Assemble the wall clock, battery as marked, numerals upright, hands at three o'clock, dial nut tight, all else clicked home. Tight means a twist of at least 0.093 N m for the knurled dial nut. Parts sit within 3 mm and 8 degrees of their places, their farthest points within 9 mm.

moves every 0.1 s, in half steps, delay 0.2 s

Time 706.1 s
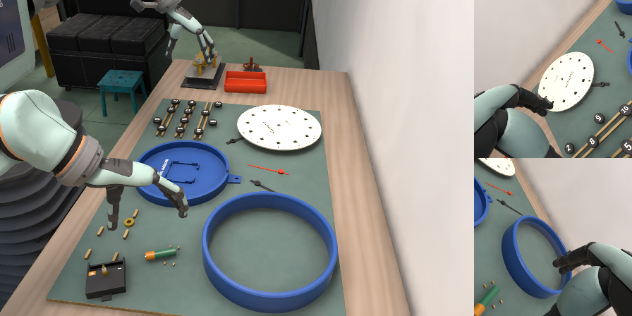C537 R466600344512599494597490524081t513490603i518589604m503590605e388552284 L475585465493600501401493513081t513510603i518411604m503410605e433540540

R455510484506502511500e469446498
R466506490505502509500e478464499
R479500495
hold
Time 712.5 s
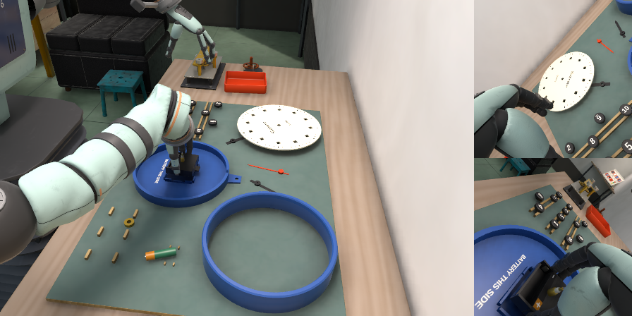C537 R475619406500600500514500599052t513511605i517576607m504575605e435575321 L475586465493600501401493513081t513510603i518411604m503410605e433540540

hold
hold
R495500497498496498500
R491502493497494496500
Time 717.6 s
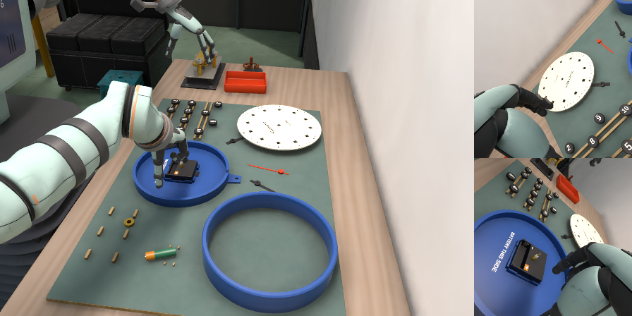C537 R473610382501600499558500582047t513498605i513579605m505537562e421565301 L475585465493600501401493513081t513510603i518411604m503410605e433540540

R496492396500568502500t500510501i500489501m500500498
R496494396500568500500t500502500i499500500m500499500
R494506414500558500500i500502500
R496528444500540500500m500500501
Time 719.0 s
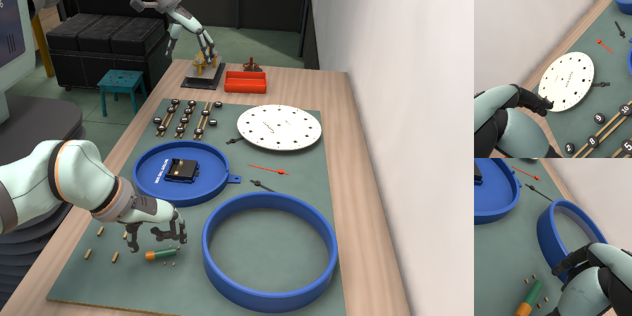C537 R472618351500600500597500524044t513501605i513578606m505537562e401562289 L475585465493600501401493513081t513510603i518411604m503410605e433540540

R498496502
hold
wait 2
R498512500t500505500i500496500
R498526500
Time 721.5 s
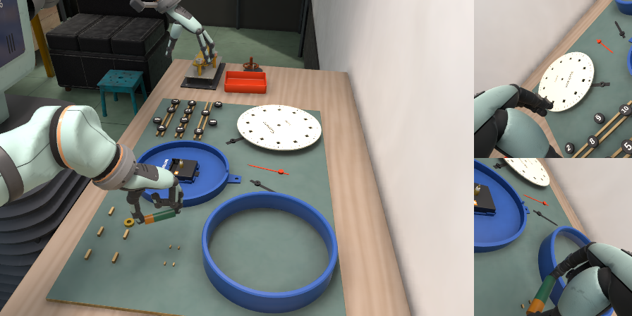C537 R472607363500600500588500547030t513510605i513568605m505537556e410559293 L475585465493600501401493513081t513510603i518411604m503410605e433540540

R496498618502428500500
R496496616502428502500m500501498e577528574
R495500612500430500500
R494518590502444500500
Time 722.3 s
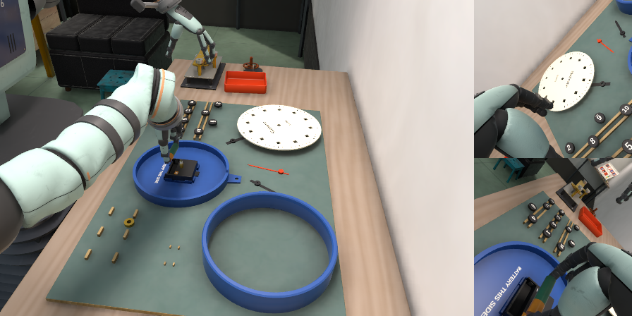C537 R471613406499600500515500599030t513510605i513568605m505538553e435571319 L476586465493600501401493513081t513510603i518411604m503410605e433540540

hold
hold
hold
hold
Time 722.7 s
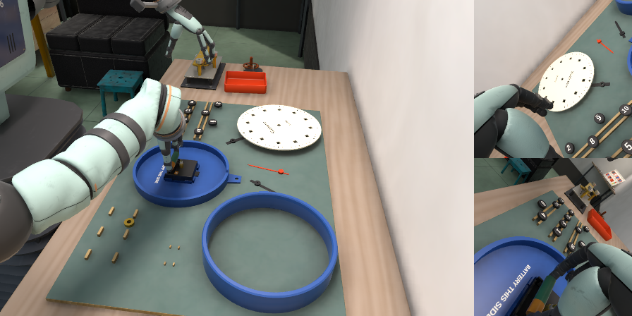C537 R471617406499600500514500599030t513510605i513568605m505538553e434573319 L475585465493600501401493513081t513510603i518411604m503410605e433540540

hold
R497496496
hold
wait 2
R498500500
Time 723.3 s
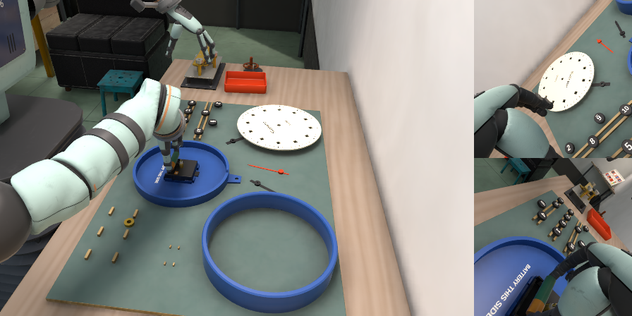C537 R471617406500600500515500599030t513510605i513568605m505538553e434573319 L475585465493600501401493513081t513510603i518411604m503410605e433540540

R498504500500498498500
R498510500
R498512500
hold
R498500498
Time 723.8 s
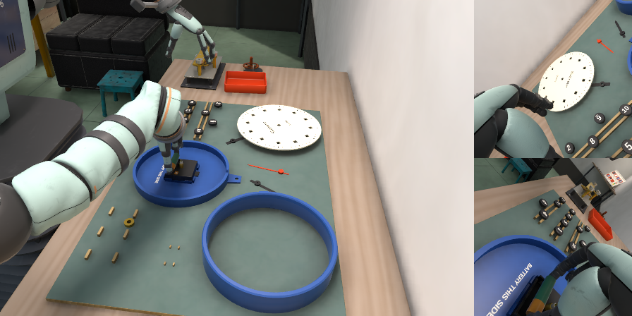C537 R471619406500600500514500599030t513510605i513568605m505538553e434575320 L475586465493600501401493513081t513510603i518411604m503410605e433540540

hold
hold
Rt500510499i500491499
Rt500503500i500497500
Rt500499500i500501500
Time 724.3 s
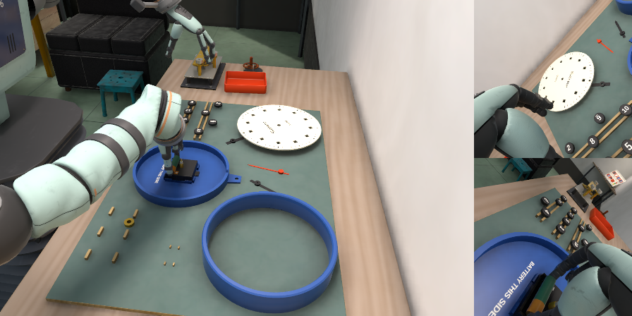C537 R471620406500600500514500599031t513510605i513568605m505538553e434575320 L475586465493600501401493513081t513510603i518411604m503410605e433540540

Rt500499500
Rt500498500i500502500
Rt500498500i500502500
Rt500496500i500504500
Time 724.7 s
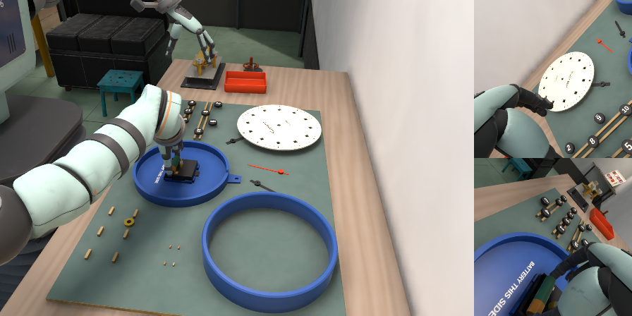C537 R471620406500600500514500599034t513508605i513570605m505538553e434575320 L475586465493600501401493513081t513510603i518411604m503410605e433540540

Rt500497500m500500501
Rm500499505
Rm500498506
Rm500499506
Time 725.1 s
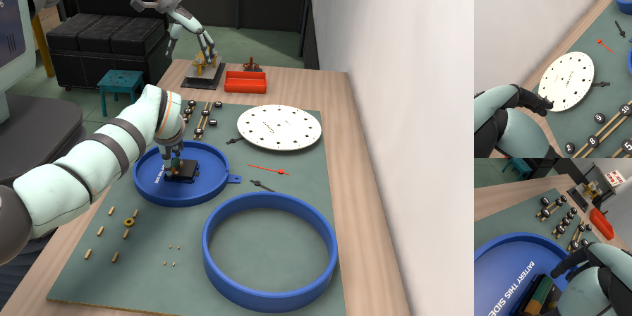C537 R471620406500600500514500599038t513505605i513574605m505538554e434575320 L475586465493600501401493513081t513510603i518411604m503410605e433540540

Rm500500505
Rm500500504
R498488498m500500503
R498480498t500501500
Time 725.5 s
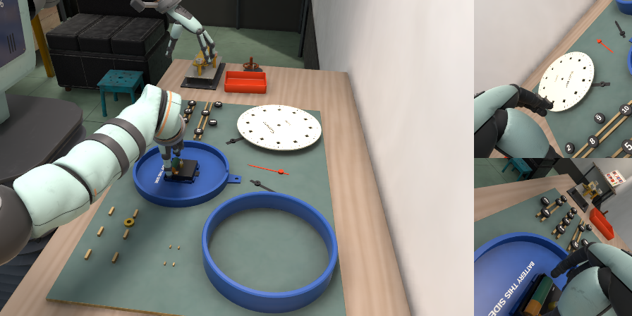C537 R471620406500600500514500599038t513504605i513574605m505536561e434575320 L475586465493600501401493513081t513510603i518411604m503410605e433540540

R498484498
hold
hold
hold
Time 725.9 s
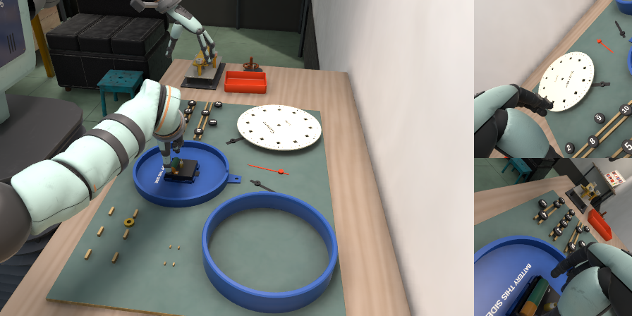C537 R471617406500600500514500599038t513505605i513574605m505536562e434573319 L475586465493600501401493513081t513510603i518411604m503410605e433540540

Rt500504500i500494500
Rt500510500i500488500
Rt500510500i500488500
Rt500510500i500495500
Rt500500499i500498500
Rt500508498i501489498m500500499
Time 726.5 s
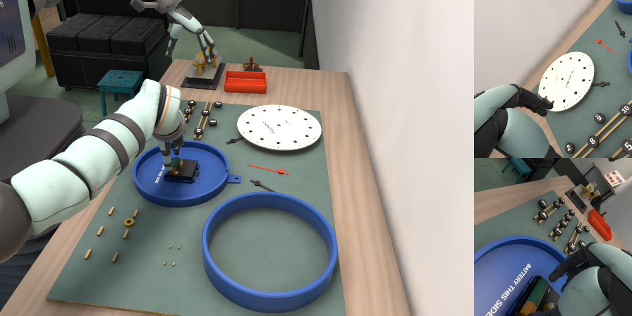C537 R471617406500600500514500599024t513513605i513563605m505536562e434573319 L475586465493600501401493513081t513510603i518411604m503410605e433540540

Rt499500500i500498500m500501500
Rt500503500i500499500
Rt501513498i501489497m500500499
Rt500501500i499501500m500500501
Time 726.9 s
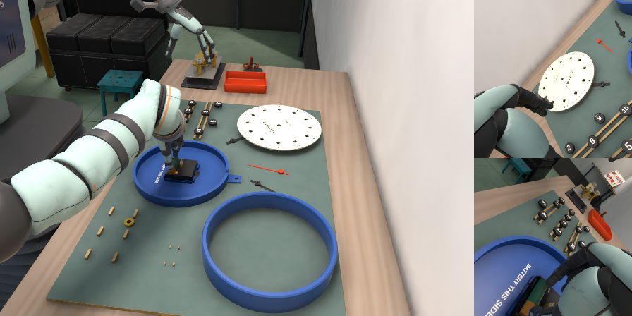C537 R471617406500600500514500599017t513518604i513558605m505537562e434573319 L475586465493600501401493513081t513510603i518411604m503410605e433540540

Rt501508499i501492499m500500499
R498498500t499495501i499507502m500500501
R498500500t500496501
R498502498
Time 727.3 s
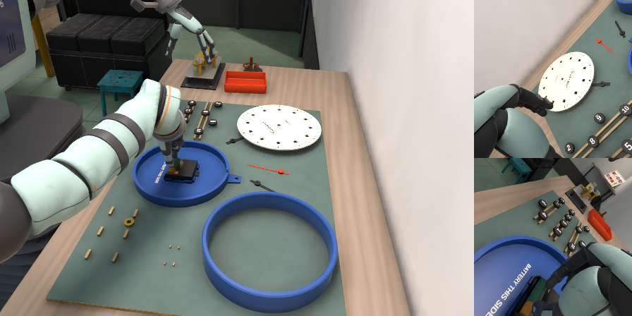C537 R471617406500600500514500599009t513523604i513554604m505537562e434573319 L475586465493600501401493513081t513510603i518411604m503410605e433540540

R498502498
R498504498
R498504500
R498506500i500501500
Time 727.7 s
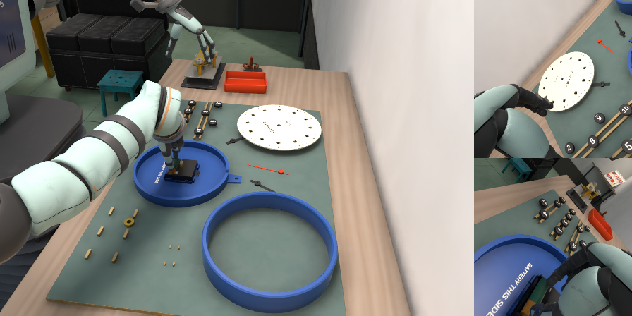C537 R471618406500600500514500599016t513519605i513559606m505537562e434574319 L475585465493600501401493513081t513510603i518411604m503410605e433540540

R498508498
R498510498i500502500
R498512498
R498514498i500503500
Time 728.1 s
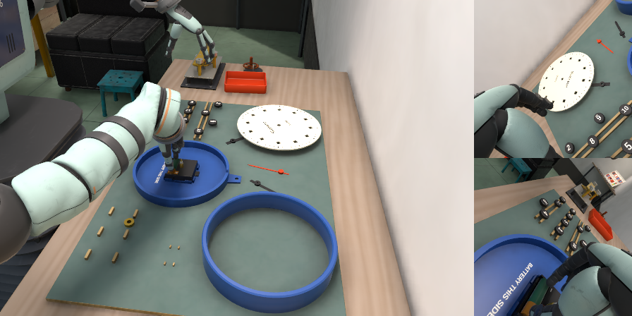C537 R471619406501600500514500599016t513519604i513559605m505537562e434574320 L475585465493600501401493513081t513510603i518411604m503410605e433540540

hold
hold
hold
hold
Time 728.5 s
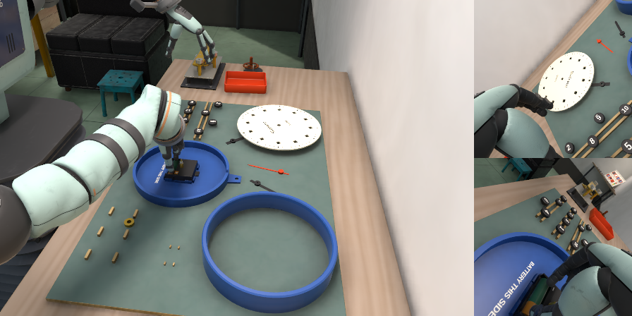C537 R471620406501600500514500599017t513519604i513559605m505537562e434575320 L475586465493600501401493513081t513510603i518411604m503410605e433540540

Ri500503501 Lt500501500i500499500
Lt500506498i500493497m500496498
Lt499513493i500490494m500489494
Ri499504501 Lt500517489i500483489m500484490
Lt500516488i500484488m500484488
hold
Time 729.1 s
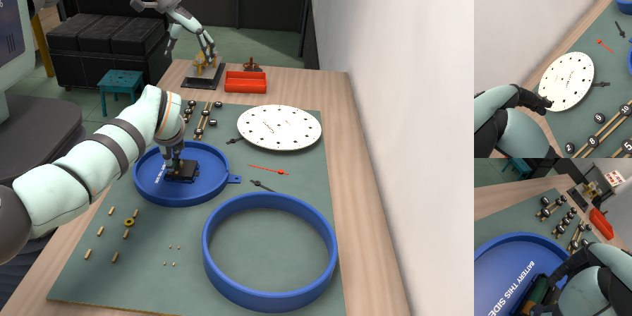C537 R471620406501600500514500599017t513519604i513559605m505537562e434575320 L475585465493600501401493513081t512518600i518405602m503404602e433540540

Ri499505501 Lt500505495m500493494
Li500497496
hold
R498498498t500495500i499511500 L508502497500506500500
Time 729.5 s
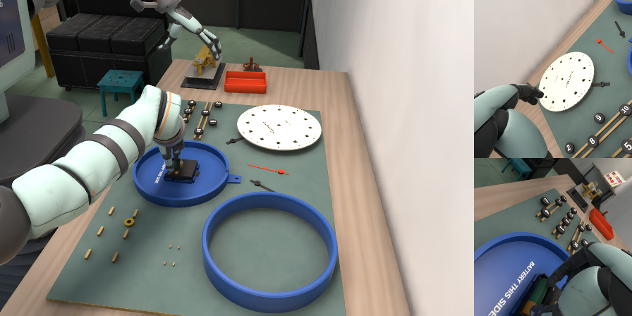C537 R471620406501600500514500599016t513519604i513559605m505537562e434575320 L475585465493600501401493513081t513531590i518391591m503390591e433540540

R498480498t500487500i500519500 L525512493500518498500
R498462500t500483500i500524498 L549522487500532498500
R498450500t500483500i501516499 L572532480500546498500
R498448484500506500500i500506500 L585540474497554496500
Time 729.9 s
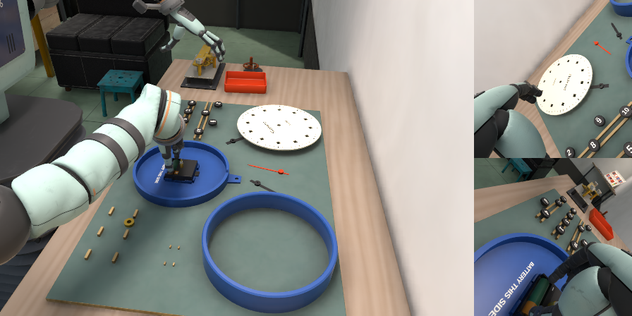C537 R471617406500600500514500599030t513512605i512572606m505537562e435573319 L480588464494600501403494523081t513531589i518390590m503389591e435544539

R498454456500518500500i500499501 L593546473497560494500
R498462426500532500500 L597546473497562494500
R501468401500544500500i500498500 L595546471497562494500
R501474387500550502500 L595546471497562494500
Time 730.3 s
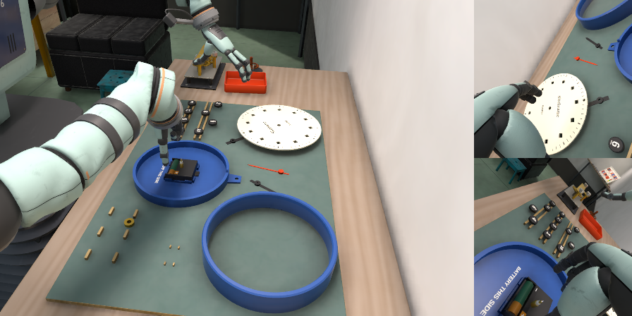C537 R471607400501600500523500597049t513498605i512582605m505537562e431565311 L499597459496600502421495561081t512531589i518390590m503389591e443557532

R500476385500550502500 L597546473497560496500
R502476385500550500500 L593546475495558497500
R502476385500550500500 L584548478495552497500
R500476385498552500500 L558548482497538496500
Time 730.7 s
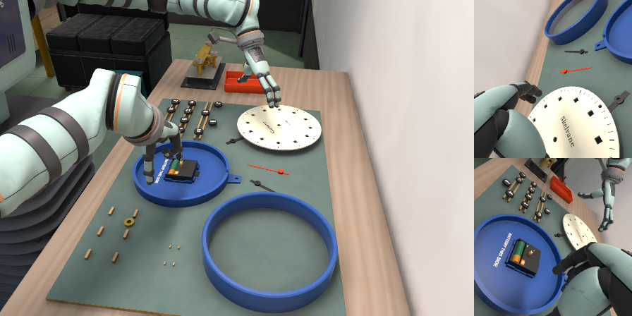C537 R472602375500600500558500582048t513498605i512580605m505537562e414556294 L521608453498600501457498590081t512531589i518390590m503389591e455567512

R501474387498552500500 L523544489499520496500
R499474387500550500500 L504528497
R501474389500550500500 L498510502
R501476391498550500500
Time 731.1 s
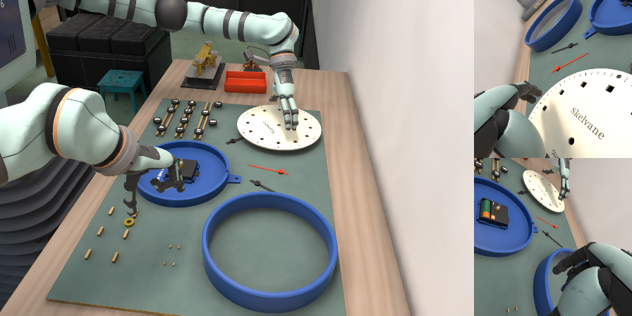C537 R473597350500600500585500553048t513498605i512581605m505537562e397545286 L532619450499600499479501598081t512531589i518390590m503389591e461570497

R502478397498548500500
R501488417498538500500
R499506452498520500500
R499512480500510500500
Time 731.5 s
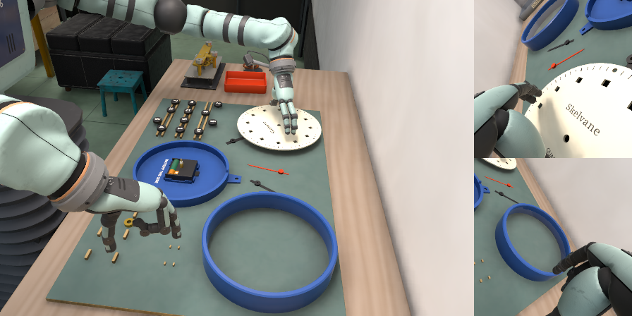C537 R473592326500600500598500519048t513498605i512581605m505537562e386536285 L532620450500600499479501598081t512531589i518390590m503389591e461571497

R499506496500504500500
hold
hold
hold
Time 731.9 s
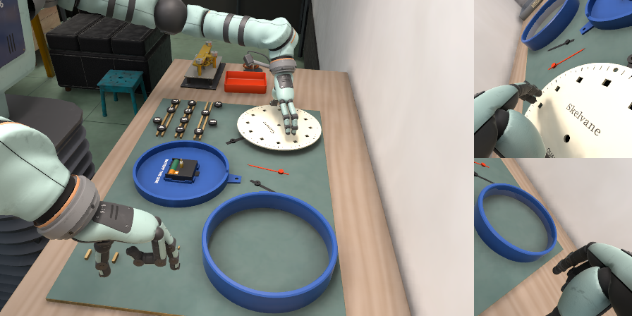C537 R473595321500600500599500512048t513498605i512581605m505537562e385536285 L532620450500600499479501598081t512531589i518390590m503389591e461571497

hold
L496496501
R497498505 L496494501
L496494501
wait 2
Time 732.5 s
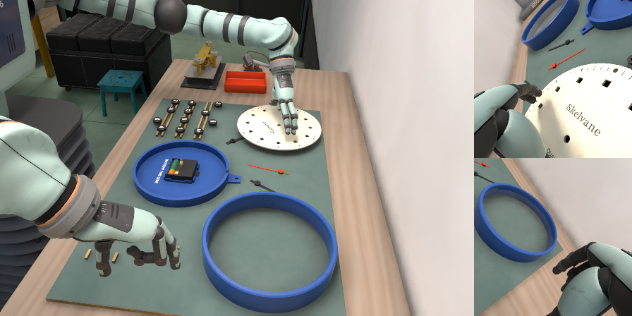C537 R473595322500600500599500512048t513498605i512581605m505537562e385536285 L532619450500600499479501598081t512531589i518390590m503389591e461570497

L496506503
L496516503
L496518501
L498514500
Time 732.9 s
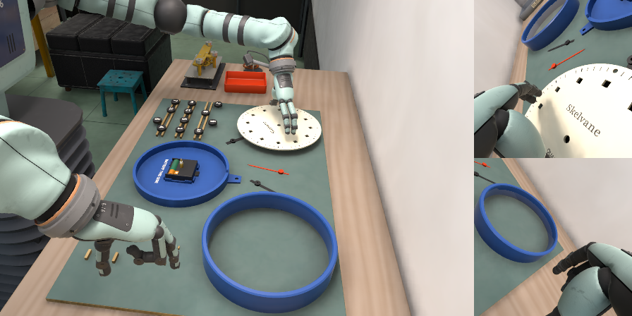C537 R473595322500600500599500512048t513498605i512581605m505537562e385536285 L532621450500600499479501598081t512531589i518390590m503389591e461571497

L498510502
L496506503
L496502501
L496502501500498500500
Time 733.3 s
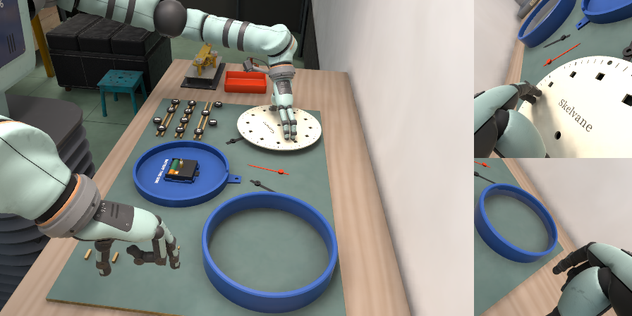C537 R473595322500600500599500512048t513498605i512581605m505537562e385536285 L532624450500600499479501598081t512531589i518390590m503389591e460573495

L498502500500490500500
L498500502500478500500m500501501
L498500502500464500500t501500500
L498500502500452500500
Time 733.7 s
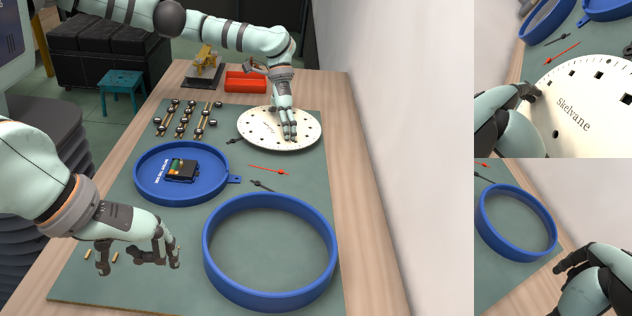C537 R473595322500600500599500512048t513498605i512581605m505537562e386536285 L532624449500600499474501596081t512531589i518390590m504388590e459573498

L496500503500442500500m500502502
L496500503500434500500t501500500
L496500503500430500500
L498500502498428500500t501499500m499502502
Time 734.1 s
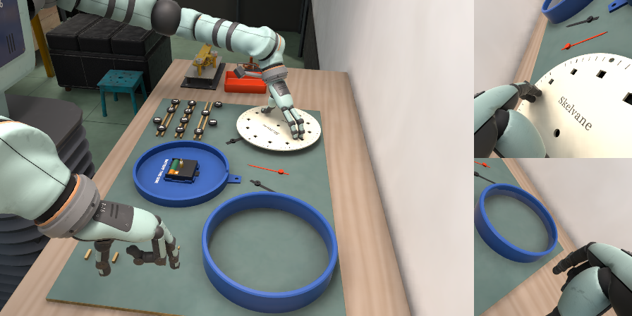C537 R473595322500600500599500512048t513498605i512581605m505537562e386536285 L532624450501600500439501579081t513532589i518390590m504388590e456573507

L498502500500428500500
L498500500500428500500m499503501
L498500502500428500500
L498500502500428500500t501499501m499503501
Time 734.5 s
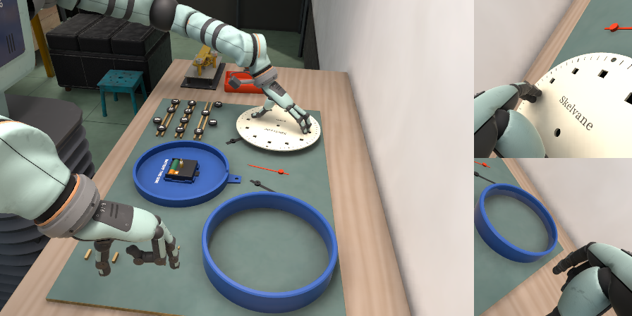C537 R473595322500600500599500512048t513498605i512581605m505537562e386536285 L531624449501600500407501537081t513531588i518390590m504388591e455573508

L498500500500428500500
L498500502502428500500
L498500502502428500500
L498500500500428500500
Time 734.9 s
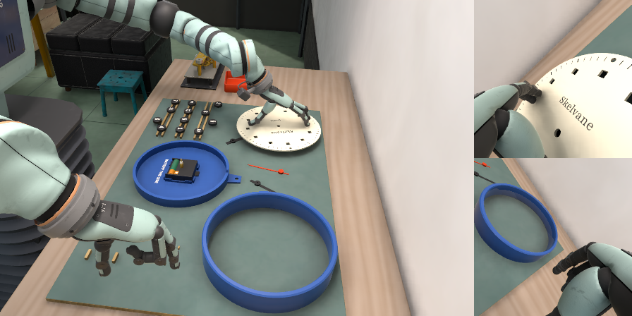C537 R473595322500600500599500512048t513498605i512581605m505537562e386536285 L531625450501600499401501484081t514531588i518390590m504389591e457577500

L498500500500428502500
R498496502 L498500502502428502500
L498500502502428500500m499502502e513494419
L496500501500430500500t500500501
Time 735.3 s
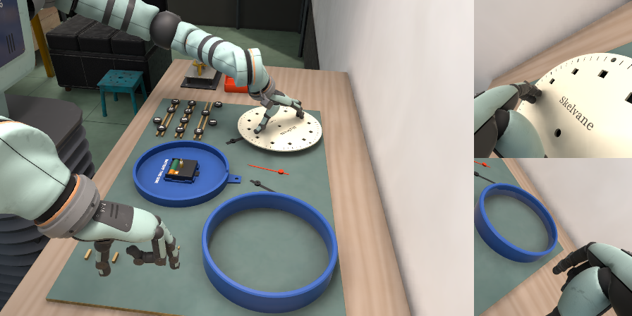C537 R473595322500600500599500512048t513498605i512581605m505537562e386536285 L532624450501600500424500435081t514531588i518390590m503389590e460579485

L496500501500440500500
L496500503500450500500t500500501
L496500503500460500500
L494500503500472500500
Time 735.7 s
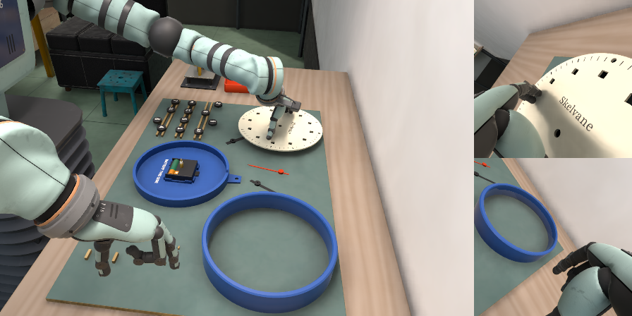C537 R473595322500600500599500512048t513498605i512581605m505537562e386536285 L532624449501600501462501407081t513531589i518390590m503389591e462575470

L494500503500484500500
L496498503
L496488503
L496476503m500502501
